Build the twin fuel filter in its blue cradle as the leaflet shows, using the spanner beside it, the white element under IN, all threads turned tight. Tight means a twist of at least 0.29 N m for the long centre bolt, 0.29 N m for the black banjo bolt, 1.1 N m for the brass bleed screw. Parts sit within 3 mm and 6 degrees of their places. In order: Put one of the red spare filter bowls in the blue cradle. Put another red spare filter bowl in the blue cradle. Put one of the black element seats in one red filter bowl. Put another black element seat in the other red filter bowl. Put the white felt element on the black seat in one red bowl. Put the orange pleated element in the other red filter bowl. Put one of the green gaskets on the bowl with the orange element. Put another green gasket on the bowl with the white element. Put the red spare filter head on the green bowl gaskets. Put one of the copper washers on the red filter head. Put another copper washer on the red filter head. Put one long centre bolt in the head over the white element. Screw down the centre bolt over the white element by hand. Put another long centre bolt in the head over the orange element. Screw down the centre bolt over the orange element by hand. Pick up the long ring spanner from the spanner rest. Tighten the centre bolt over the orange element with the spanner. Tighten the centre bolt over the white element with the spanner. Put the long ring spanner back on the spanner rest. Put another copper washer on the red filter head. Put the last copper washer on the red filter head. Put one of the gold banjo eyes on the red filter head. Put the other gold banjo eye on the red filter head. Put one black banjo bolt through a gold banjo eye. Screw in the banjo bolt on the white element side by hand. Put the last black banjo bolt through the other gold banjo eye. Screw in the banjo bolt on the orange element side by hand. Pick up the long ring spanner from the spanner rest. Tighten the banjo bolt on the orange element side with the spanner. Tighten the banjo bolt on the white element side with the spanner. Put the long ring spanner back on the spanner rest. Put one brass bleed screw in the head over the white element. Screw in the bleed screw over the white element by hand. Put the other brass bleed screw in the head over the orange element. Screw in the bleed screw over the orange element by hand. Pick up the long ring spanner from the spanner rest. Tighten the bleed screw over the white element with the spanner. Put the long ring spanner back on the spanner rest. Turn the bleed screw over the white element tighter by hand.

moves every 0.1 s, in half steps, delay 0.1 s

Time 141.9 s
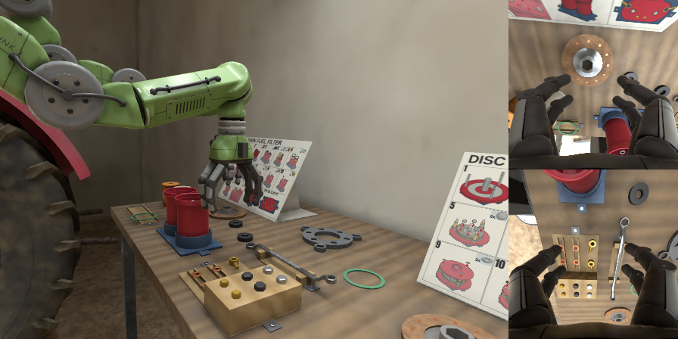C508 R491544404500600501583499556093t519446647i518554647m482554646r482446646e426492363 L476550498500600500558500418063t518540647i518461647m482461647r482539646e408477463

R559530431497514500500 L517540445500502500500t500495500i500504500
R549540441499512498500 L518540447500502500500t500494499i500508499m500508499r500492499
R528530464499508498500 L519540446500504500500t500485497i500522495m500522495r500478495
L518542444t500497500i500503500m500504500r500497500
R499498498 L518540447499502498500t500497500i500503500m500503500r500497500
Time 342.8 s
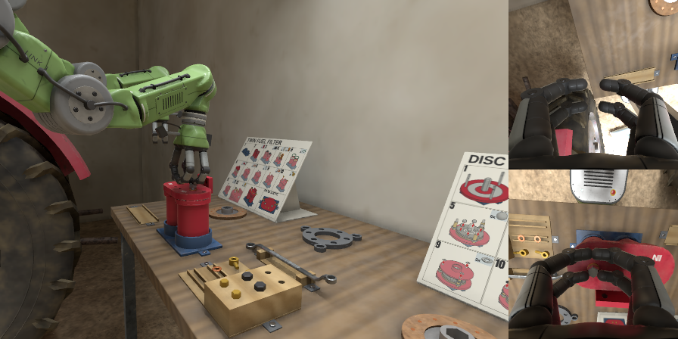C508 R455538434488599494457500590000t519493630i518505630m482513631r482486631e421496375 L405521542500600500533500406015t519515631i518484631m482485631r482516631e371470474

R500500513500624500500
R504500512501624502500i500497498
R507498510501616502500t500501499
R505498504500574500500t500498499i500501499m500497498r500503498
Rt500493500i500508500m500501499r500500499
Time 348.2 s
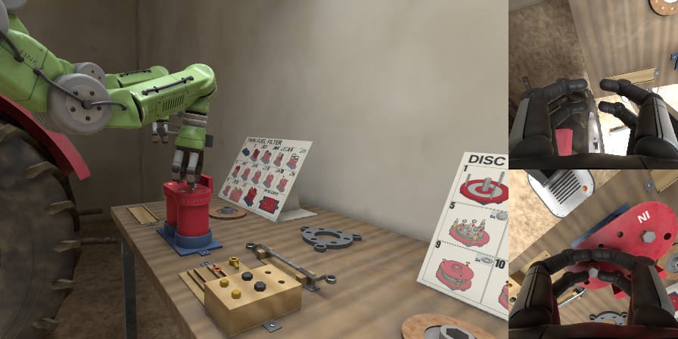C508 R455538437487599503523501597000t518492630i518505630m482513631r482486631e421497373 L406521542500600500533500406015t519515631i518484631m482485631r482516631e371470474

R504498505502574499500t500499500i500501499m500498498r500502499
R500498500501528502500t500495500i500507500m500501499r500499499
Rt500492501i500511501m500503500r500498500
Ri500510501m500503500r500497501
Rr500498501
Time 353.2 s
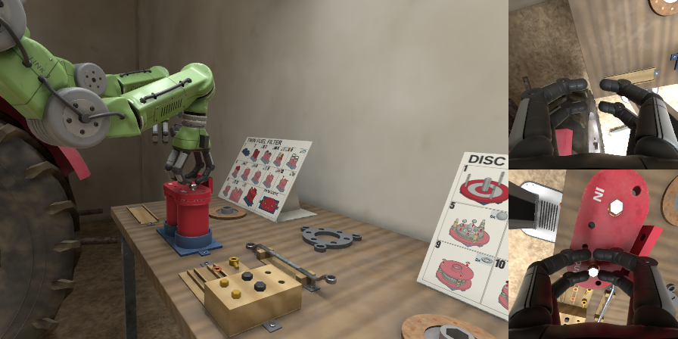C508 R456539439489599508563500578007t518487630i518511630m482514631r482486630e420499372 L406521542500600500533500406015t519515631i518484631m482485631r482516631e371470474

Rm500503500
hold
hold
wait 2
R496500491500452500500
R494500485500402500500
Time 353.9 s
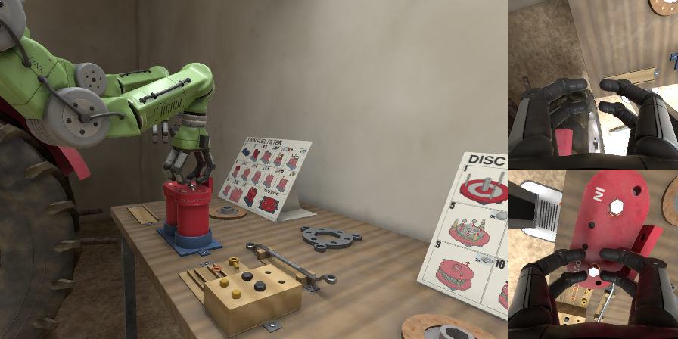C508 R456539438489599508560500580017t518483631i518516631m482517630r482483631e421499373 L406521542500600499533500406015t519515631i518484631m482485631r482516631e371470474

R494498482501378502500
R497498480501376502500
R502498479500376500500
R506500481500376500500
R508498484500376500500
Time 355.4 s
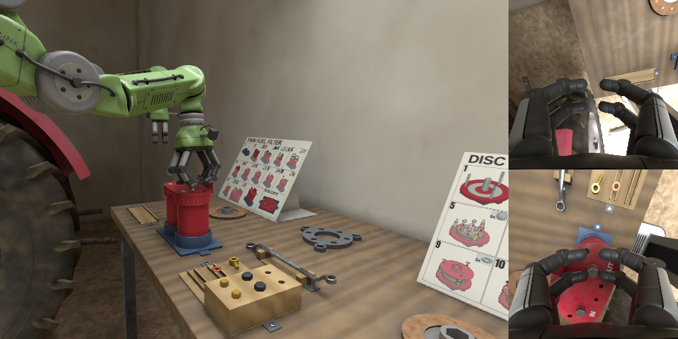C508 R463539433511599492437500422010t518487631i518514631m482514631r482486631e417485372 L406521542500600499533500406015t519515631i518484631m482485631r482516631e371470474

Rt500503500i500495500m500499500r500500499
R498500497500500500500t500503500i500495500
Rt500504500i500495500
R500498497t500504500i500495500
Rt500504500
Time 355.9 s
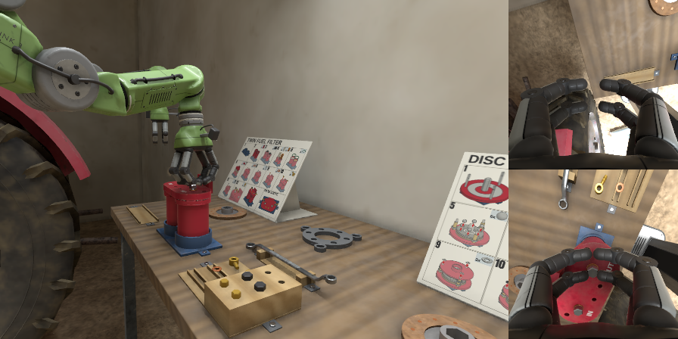C508 R463539433511599491438500422000t518492631i518507631m482513631r482485631e417485372 L406521542500600499533500406015t519515631i518484631m482485631r482516631e371470474

Rt500500499i500497498m500497499r500503499
R498498497500508500500t500500498i500497497m500496498r500504498
R492498493500550500500t500501498i500495497m500495498r500505498
R488500491500596500500i500496498
R486500491500618500500m500495498
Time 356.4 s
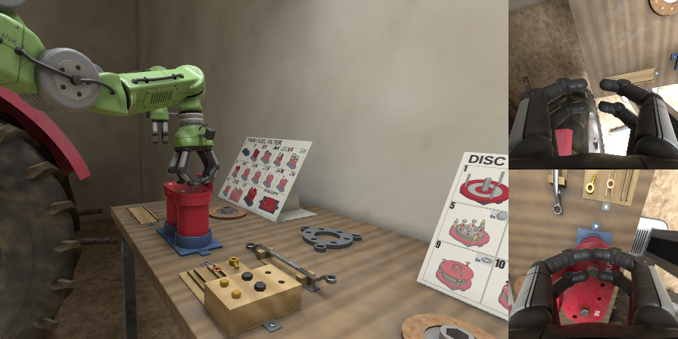C508 R461539432507599488415500448000t518492630i518505630m482513631r482485631e418485373 L406521542500600500533500406015t519515631i518484631m482485631r482516631e371470474

R484498492500624500500
R483500498500624500500e513502510 Le501502502
R484500499500624500500
R485500504500622500500
R488500507498622501500
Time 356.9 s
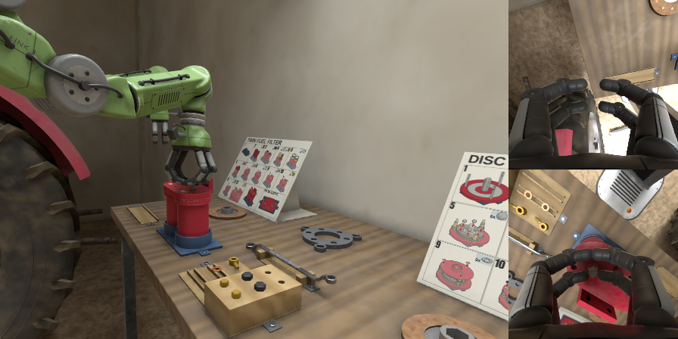C508 R457539432493599489416500554000t518492630i518505631m482513631r482486631e420488374 L405521542500600500533500406015t519515631i518484631m482485631r482516631e371470474

R490500510500624500500
R493500510500624500500i500497498
R497500512501624502500
R500500513501624502500
R504500512500622500500i500498498
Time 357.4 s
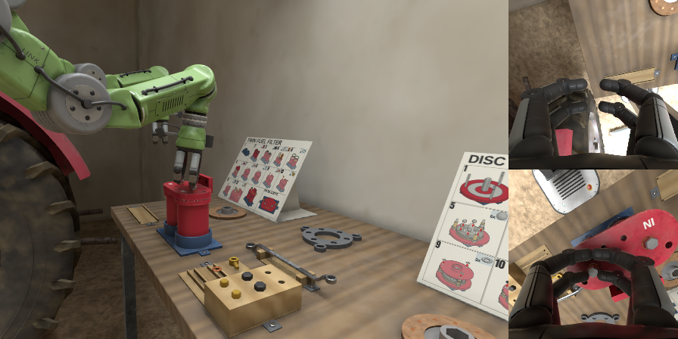C508 R455539437486599502512500599000t518492630i518505630m482513631r482486631e421496373 L406521542500600499533500406015t519515631i518484631m482485631r482516631e371470474

R506500511500614500500t500501499
R505500504500574500500t500498499i500501499m500496498r500503499
Rt500493500i500507500m500501499r500500499
R500500497502506499500t500491501i500512501m500503499r500497500
Rt500492501i500511501m500504499
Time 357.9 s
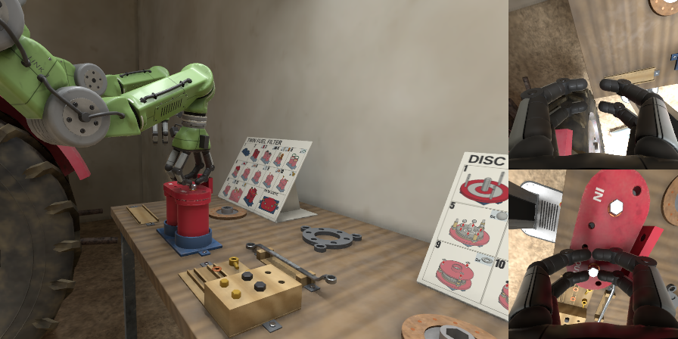C508 R456539439489599508563500578008t518487630i518510630m482514631r482486630e420499372 L406521542500600499533500406015t519515631i518484631m482485631r482516631e371470474

Rt500496500
R499498496t500499500i500502500
hold
R499498496500490500500
R497500492500450500500
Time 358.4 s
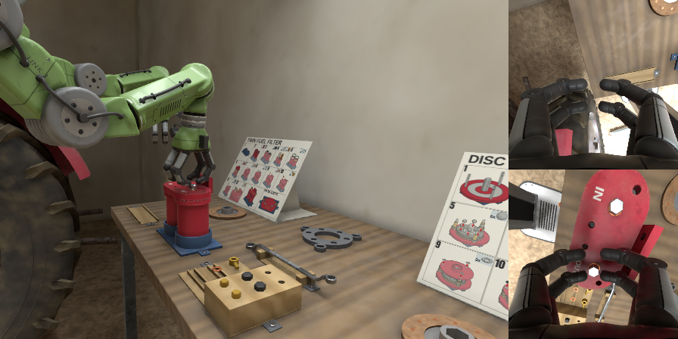C508 R456539438489599509561500579018t518483631i518517631m482517630r482483631e420499372 L406521542500600499533500406015t519515631i518484631m482485631r482516631e371470474

R494500485500406500500
R496498481500382500500
R498498481500376500500
R501498482500376500500
R504498482500376500500
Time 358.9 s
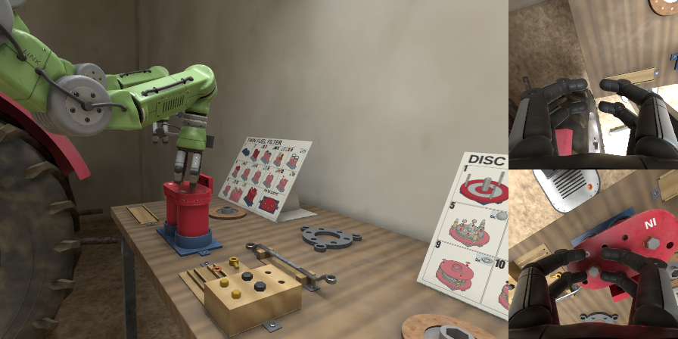C508 R455539434487599496467500594018t518483631i518517631m482517630r482483631e421493374 L406521542500600499533500406015t519515631i518484631m482485631r482516631e371470474

R508498484500376500500
R511500484500376500500
R513498488500376500500
R516498491500378500500m500499500
R516498495500378500500
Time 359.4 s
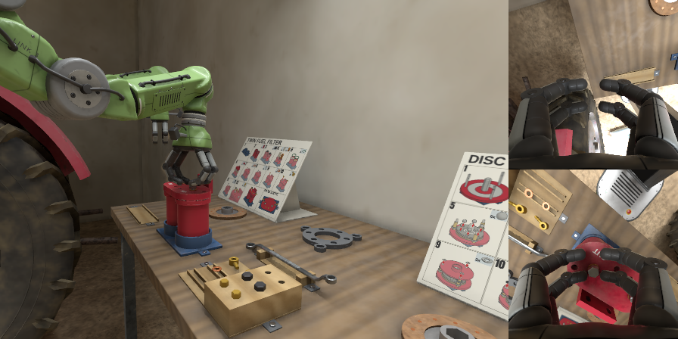C508 R459539431498599486401499511018t518483631i518517631m482517630r482483631e419487374 L406521542500600499533500406015t519515631i518484631m482485631r482516631e371470474

R516500501502376499500
R515500504502376499500
R514498505500386497500t500503500i500497500m500498500r500503500
R507498502499428498500t500505500i500495500m500495500r500505500
R500498500500472500500t500505500i500495500r500505500
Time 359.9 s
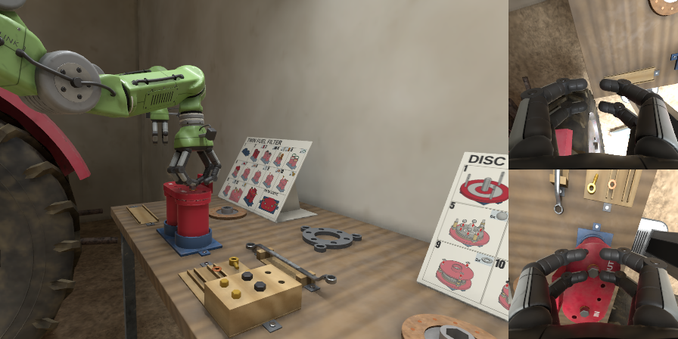C508 R463539433511599491436500423013t518485631i518515631m482515630r482485631e417486372 L406521542500600499533500406015t519515631i518484631m482485631r482516631e371470474

Rt500504500i500495500m500495500r500502500
Rt500503500i500495500m500495500r500500499
Rt500503500i500495500m500500499
R500500497t500504500i500495500m500500499
Rt500504500i500495500
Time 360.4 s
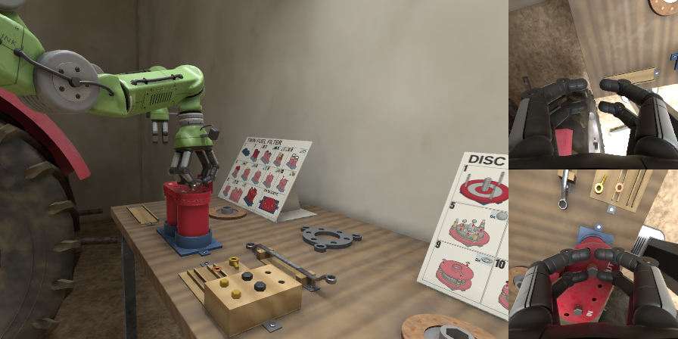C508 R463539433511599491437500422001t518491631i518508631m482513631r482485631e417486372 L406521542500600500533500406015t519515631i518484631m482485631r482516631e371470474

Rt500504500
Rt500500499i500499499m500499499r500501499
Rt500500498i500497497m500496498r500504498
hold
Rt500502499i500496498r500504499
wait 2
R492498493500550500500m500495498
R487498490500600500500
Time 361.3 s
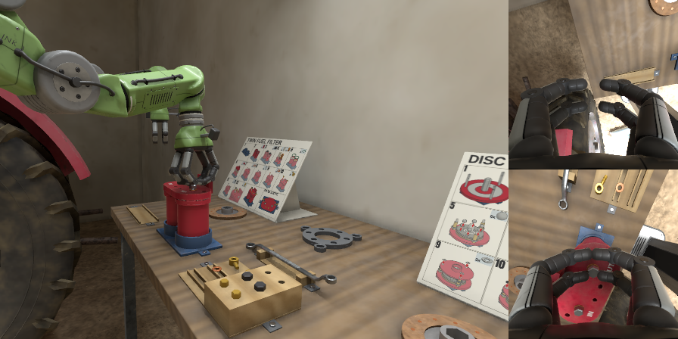C508 R462539432510599490428500431000t518492630i518505630m482513631r482486631e417486372 L406521542500600500533500406015t519515631i518484631m482485631r482516631e371470474

R484500489500622500500
R482500493500624500500
R483500498500624500500
R483500500500624500500
R485500504500624500500
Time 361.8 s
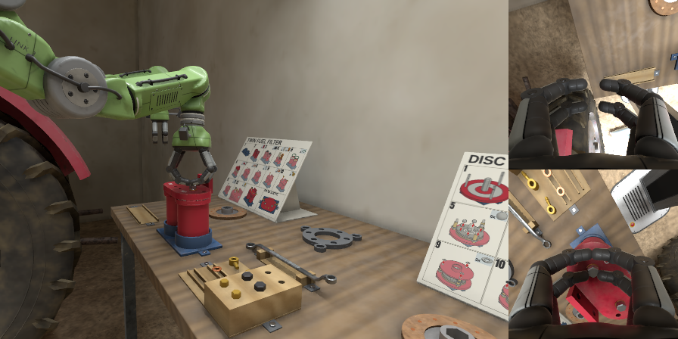C508 R458539431497599487403500523000t518492630i518505630m482513631r482486631e420489375 L405521542500600500533500406015t519515631i518484631m482485631r482516631e371470474

R488500507501622502500
R490500510501622502500
R493500510500624500500
R497500512500624500500
R500500513501624502500t500501499i500498498
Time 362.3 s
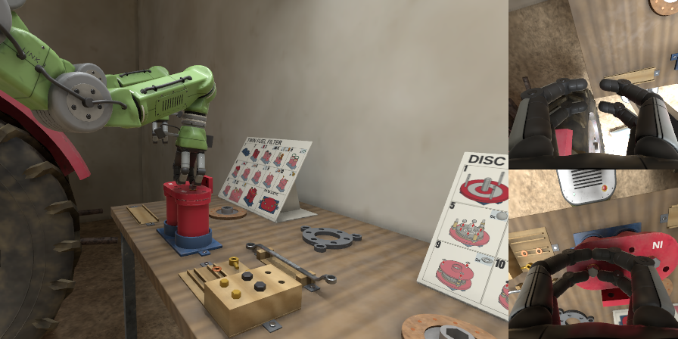C508 R455539435487599497479500598000t518492630i518505630m482513631r482486631e421496374 L406521542500600500533500406015t519515631i518484631m482485631r482516631e371470474

R504498512501624502500
R506498511501616502500
R504500505500574500500t500499499i500501499m500497498r500502498
R502500499500528500500t500494500i500507500m500501499r500499499
Rt500491501i500511501m500503500r500498500
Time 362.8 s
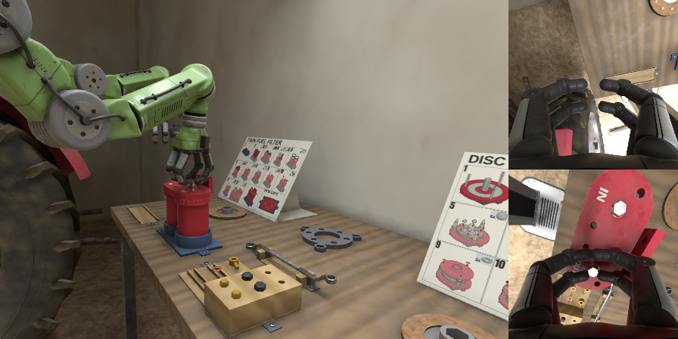C508 R456539439489599508562500578000t518492630i518506630m482513631r482486631e421500373 L406521542500600500533500406015t519515631i518484631m482485631r482516631e371470474

Rm500504500r500497500
Rm500503500
Rt500499500
hold
R498498497500492500500
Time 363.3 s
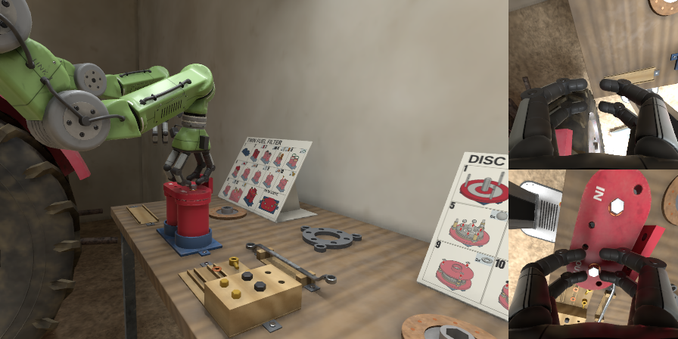C508 R456539438489599508563500578017t518483631i518516631m482516630r482483630e421500373 L406521542500600500533500406015t519515631i518484631m482485631r482516631e371470474

R497498492500450500500
R494498485500406500500
R496498481501382502500
R497498480501376502500
R501498482500376500500
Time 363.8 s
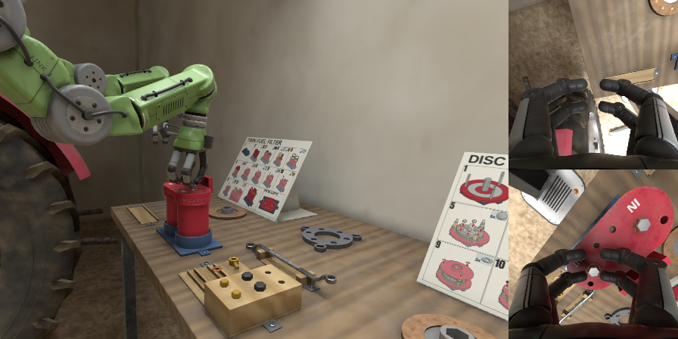C508 R455539436486599500500500600017t518483631i518516631m482517630r482483630e421496374 L406521542500600499533500406015t519515631i518484631m482485631r482516631e371470474

R504500482500376500500
R508500484500376500500
R511498484500376500500
R514498489500376500500
R516498491500378500500
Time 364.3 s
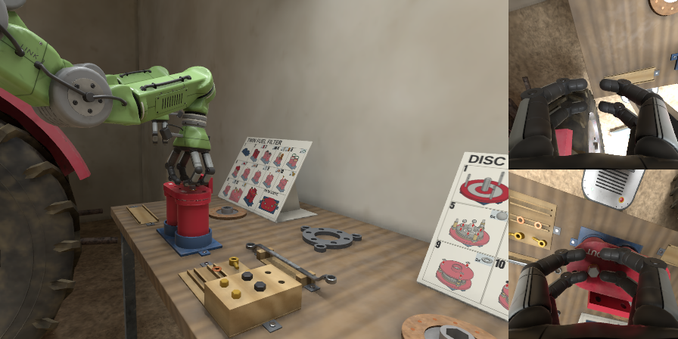C508 R457539432494599487410500543017t518483631i518517631m482517630r482483630e420489375 L406521542500600499533500406015t519515631i518484631m482485631r482516631e371470474

R515498496502378499500
R516498501502378499500
R515500504500376500500
R514500505500384500500t500504500i500497500m500497500r500503500
R507498502502426499500t500506500i500495500m500495500r500505500
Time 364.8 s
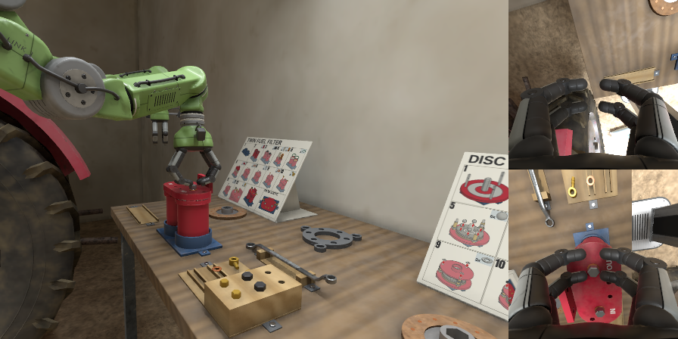C508 R462539432509599490428500430016t518484631i518516631m482517630r482484630e418488373 L406521542500600499533500406015t519515631i518484631m482485631r482516631e371470474

Ri500495500
R499498498500496500500t500504500i500495500m500495500r500505500
Rt500503500i500495500m500498500r500500499
Rt500503500i500495500m500500499
Rt500503500i500495500m500500499r500499499
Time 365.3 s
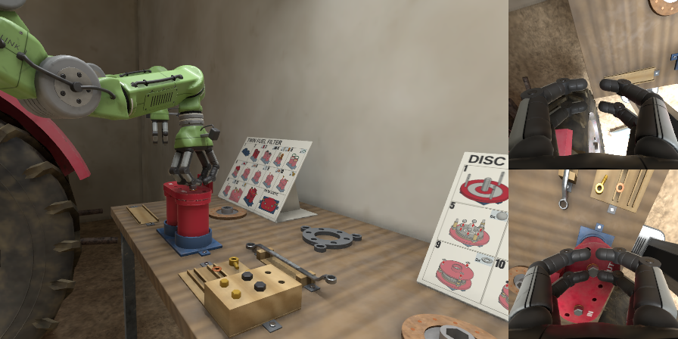C508 R463539433511599491438500422003t518491631i518510631m482513631r482486631e417488372 L406521542500600499533500406015t519515631i518484631m482485631r482516631e371470474

Rt500504500i500495500
Rt500504500
Rt500501499i500496498m500496499r500504499
R499500496500508500500t500502499i500498499m500498500r500502500
R494500492500550500500t500500499m500500501r500501500
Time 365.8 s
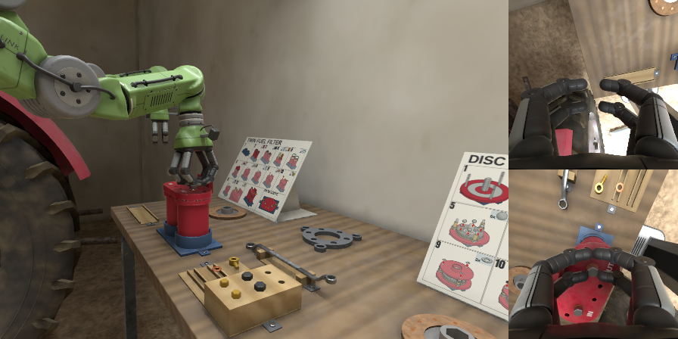C508 R463539433511599491436500423000t518493631i518506632m482513631r482485631e417488372 L406521542500600499533500406015t519515631i518484631m482485631r482516631e371470474

R489500488500596500500t500503498i500495497m500497498r500503498
R486500491500618500500m500497498
R484500492500622500500
R483498498500624500500
R483498500500624500500
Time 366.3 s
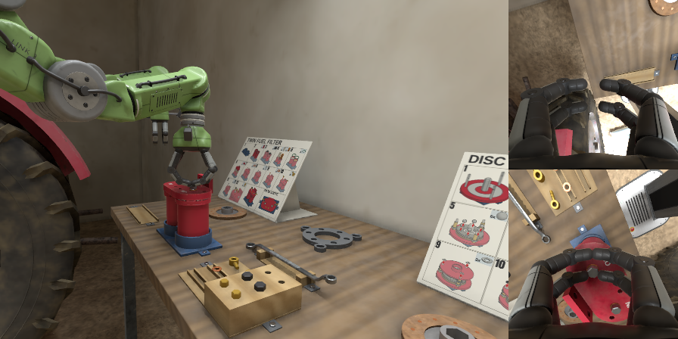C508 R458539431498599486401500513000t518493631i518506631m482514631r482485631e419489375 L406521542500600500533500406015t519515631i518484631m482485631r482516631e371470474

R485498504500622500500
R488498507500622500500
R490498510500624500500t500502498i500496497
R494498512500624500500i500497498
R497498512501624502500
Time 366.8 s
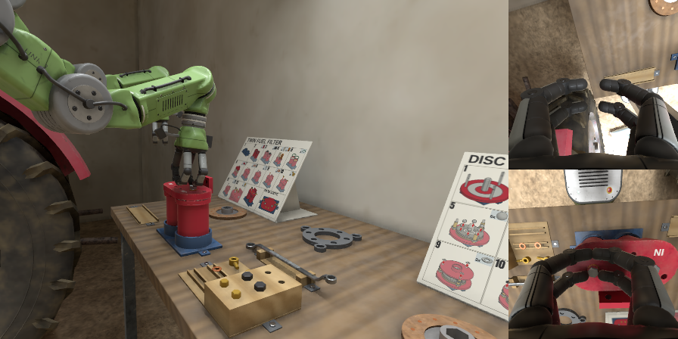C508 R455539434487599495468501595000t518493630i518505631m482514631r482485630e421495375 L405521542500600500533500406015t519515631i518484631m482485631r482516631e371470474

R500498513501622502500t500501499i500497498
R504500512500624500500r500503499
R506500511500616500500
R505498506502574499500t500499499i500501499m500497498r500502499
R502498499502528499500t500493500i500508500m500500499r500499500
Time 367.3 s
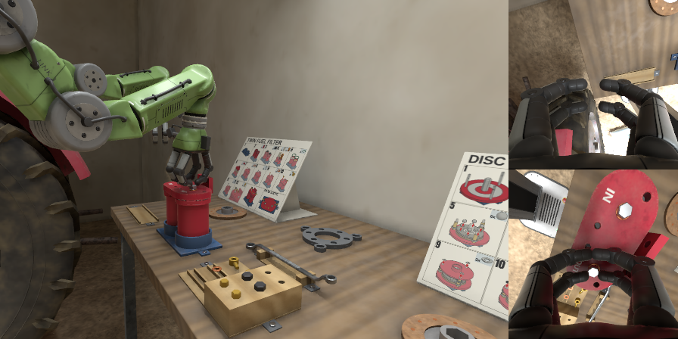C508 R456539439489599508561500579000t518492630i518506630m482514631r482486630e421501373 L406521542500600500533500406015t519515631i518484631m482485631r482516631e371470474

Rt500490501i500512500m500502500r500498500
Rt500491501m500503500
hold
hold
hold
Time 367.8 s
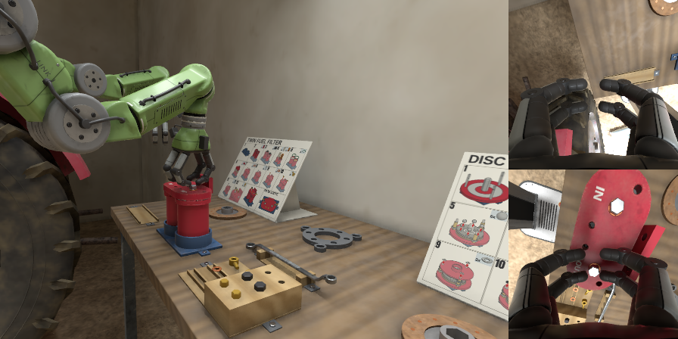C508 R456539438489599509563500578018t518483631i518517630m482517631r482484630e420502373 L406521542500600499533500406015t519515631i518484631m482485631r482516631e371470474

Rt500501500i500499500
Ri500499500
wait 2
R497498492500450500500
R494500485500400500500
R494500482500378500500
R497500480500376500500
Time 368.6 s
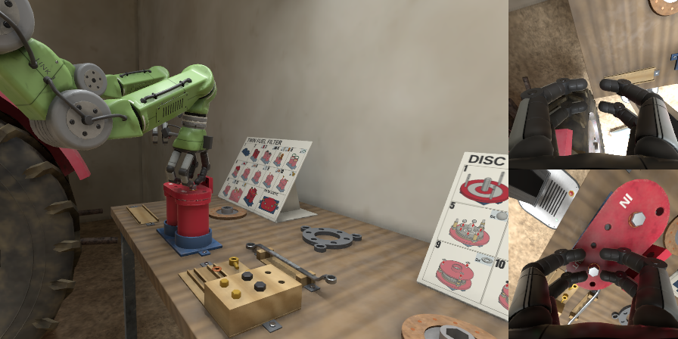C508 R455539436487599502511500599017t518483631i518516630m482517631r482484630e421499374 L406521542500600499533500406015t519515631i518484631m482485631r482516631e371470474

R501498482500376500500
R506498481500376500500
R510498483500376500500
R511498484500378500500
R514498489500378500500
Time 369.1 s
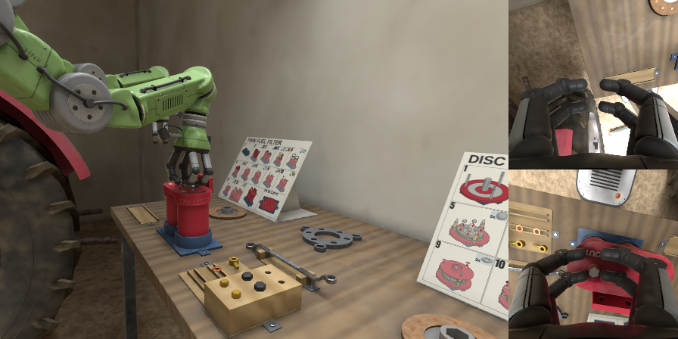C508 R457539432492599489415500553017t518483631i518516630m482517631r482484630e421492375 L406521542500600499533500406015t519515631i518484631m482485631r482516631e371470474

R514498492500376500500
R515498496500376500500
R516498501502376499500
R515498504502378499500
R512500503502386499500t500503500i500497500m500497500r500502500
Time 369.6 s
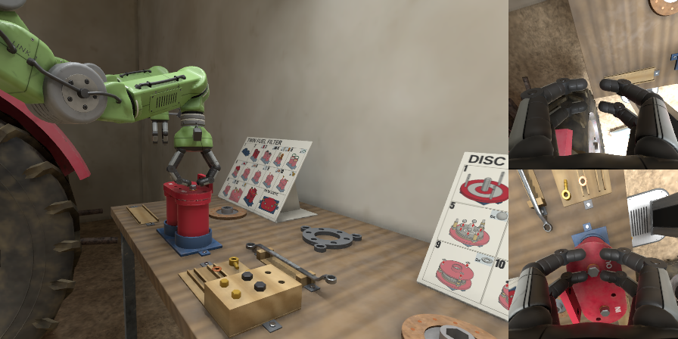C508 R462539432508599489422500438017t518483631i518516630m482517631r482484630e418490373 L406521542500600499533500406015t519515631i518484631m482485631r482516631e371470474

R507500502502426499500t500505500i500495500m500495500r500505500
Rm500495500e495464496
R499498498499496498500t500504500i500495500m500495500r500499500
Rt500503499i500495500m500499499
Rt500503499i500495500r500499499
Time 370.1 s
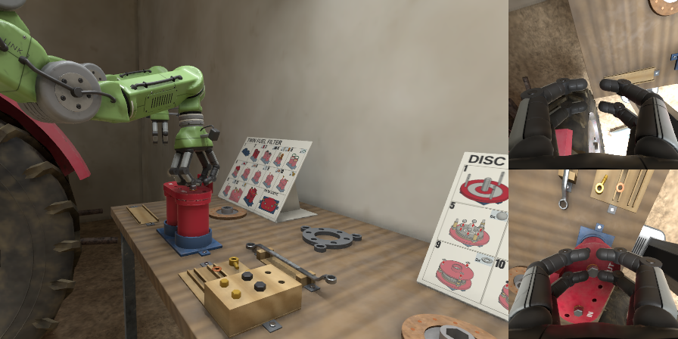C508 R463539433511599491438500422005t518489631i518510631m482513631r482484631e417489372 L406521542500600499533500406015t519515631i518484631m482485631r482516631e371470474

Rt500503500i500495500m500500499
Rt500503500i500495500
Rt500503500
Rt500504500
Rt500499500i500499499
Rt500501499i500496498m500497499r500503499
R499498496501508502500t500500498i500496497
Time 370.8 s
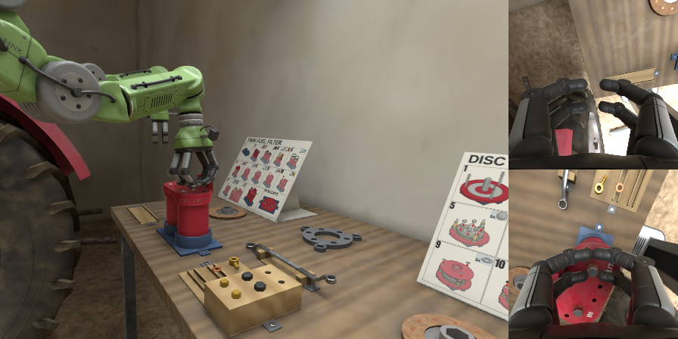C508 R463539433511599491437500422000t518492631i518506631m482513631r482484630e417490372 L406521542500600499533500406015t519515631i518484631m482485631r482516631e371470474

R494500492501550502500t500503498i500494497m500494498r500505498
R490500490500596500500t500502499i500496498m500496498r500504499
R486500491500618500500
R484500492500622500500
R483500498500624500500
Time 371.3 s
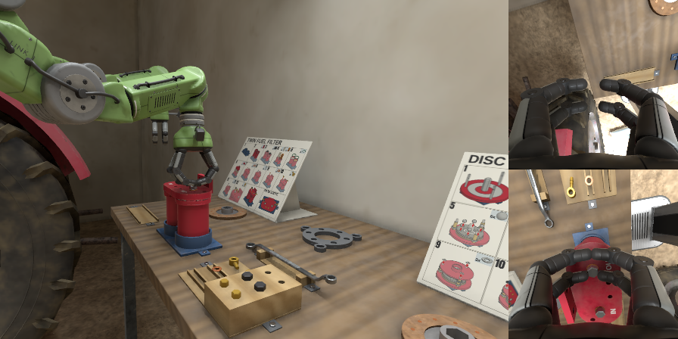C508 R460539431503599487402500478000t518492631i518504631m482513631r482485631e419490374 L405521542500600500533500406015t519515631i518484631m482485631r482516631e371470474

R483500500498624501500
R485500504498624501500
R488500507500624500500
R490498510500624500500t500501499i500497498
R493498510500622500500
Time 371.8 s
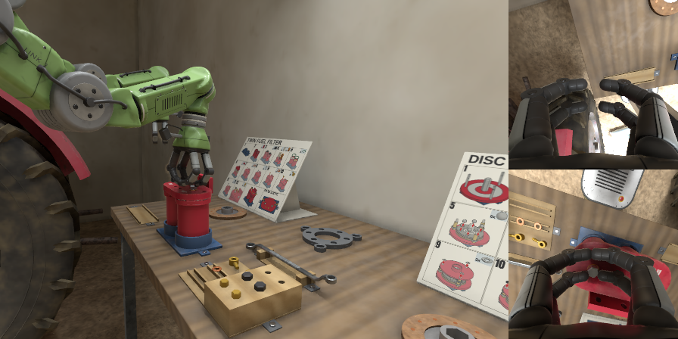C508 R456539433490599492439500579000t518492631i518504631m482514631r482485631e421495375 L406521542500600500533500406015t519515631i518484631m482485631r482516631e371470474

R497500512500622500500
R500500513501624502500i500498498
R504498512501624502500
R506498511500616500500
R504498505502574499500t500499500i500501500m500497499r500501499
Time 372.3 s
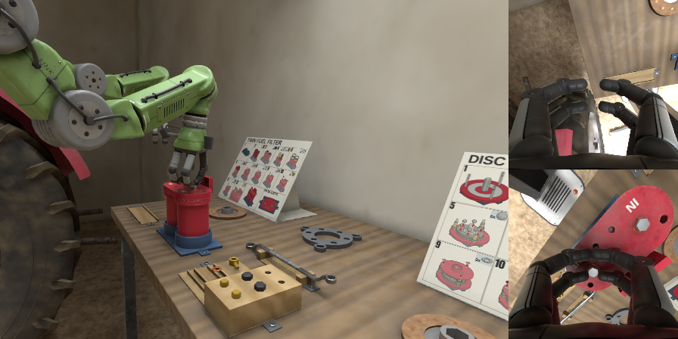C508 R455539438487599506544501590000t518492630i518505630m482514631r482486631e421501373 L406521542500600500533500406015t519515631i518484631m482485631r482516631e371470474

R500498500502528499500t500494500i500508500m500501499r500499499
Rt500491501i500512501m500503500r500498500
Rt500493500i500511500
Rm500503500
Rm500501500
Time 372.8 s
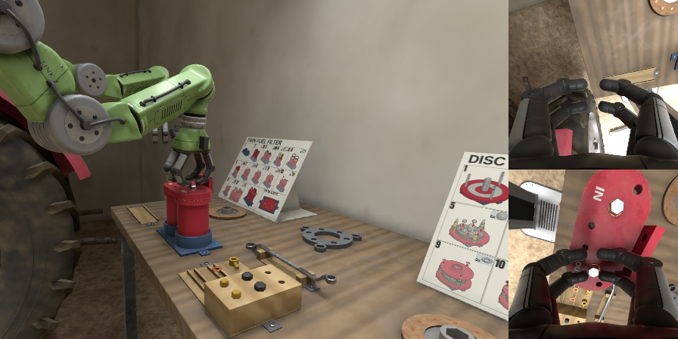C508 R456539439489599509563500578016t518483631i518515631m482516631r482484630e421502373 L406521542500600500533500406015t519515631i518484631m482485631r482516631e371470474

Ri500501500m500501500
R499498496500492500500
R497498490500450500500
R494500485500406500500
R494500482500382500500
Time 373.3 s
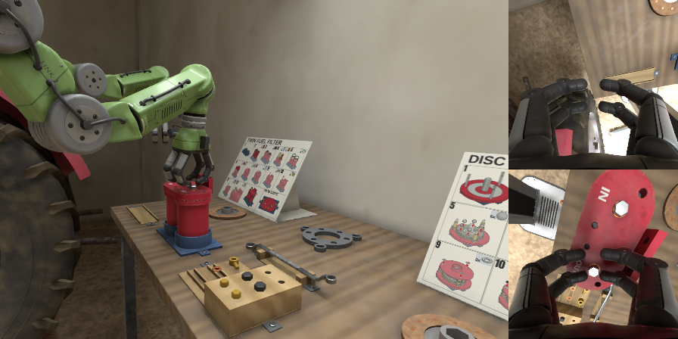C508 R455539437488599506542500591018t518483630i518517630m482517630r482484631e421501374 L406521542500600499533500406015t519515631i518484631m482485631r482516631e371470474

R498498481500376500500
R503498480500376500500
R504498482500376500500
R508498484500376500500
R511498484500376500500
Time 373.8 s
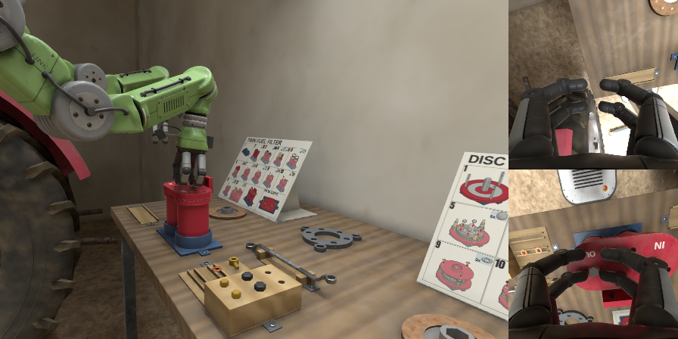C508 R456539433490599492437500578018t518483630i518517630m482517630r482484631e421495375 L406521542500600499533500406015t519515631i518484631m482485631r482516631e371470474

R513498488500378500500
R514500492500378500500
R516500498500376500500
R516498501500376500500
R515496504502378499500
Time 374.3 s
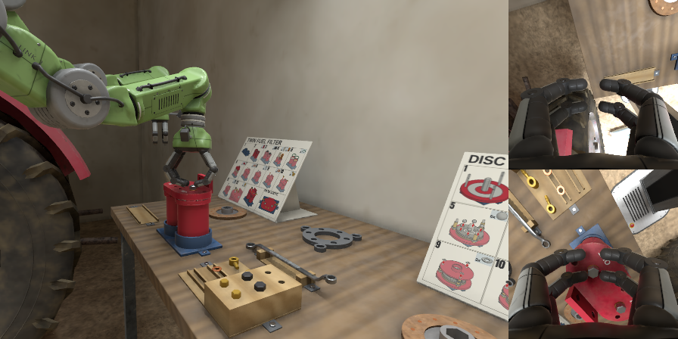C508 R460539432503599487403500477018t518483630i518517630m482517630r482484631e419491374 L406521542500600499533500406015t519515631i518484631m482485631r482516631e371470474

R512500503502386499500t500503500i500498500m500497500r500503500
R507498502502426499500t500505500i500495500m500495500r500505500
R503498500t500505500r500505500
R500500497500496500500t500504500i500495500m500495500r500500499
Rt500503500i500495500m500499500
